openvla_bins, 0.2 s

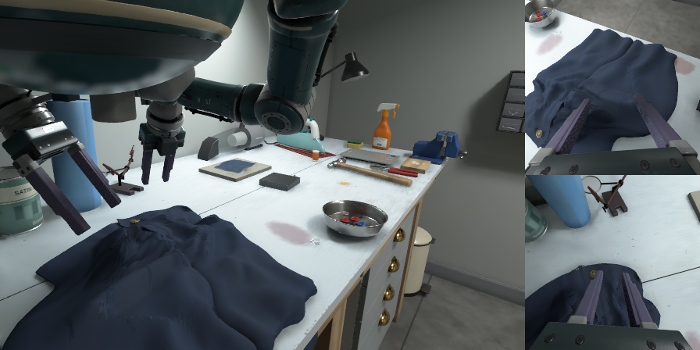R -238 5 746, -31 71 63, 81 -14 56, 34. L -242 52 489, 52 82 23, -6 31 -95, 80. Camera 352, 4 -95 -30

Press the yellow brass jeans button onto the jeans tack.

done
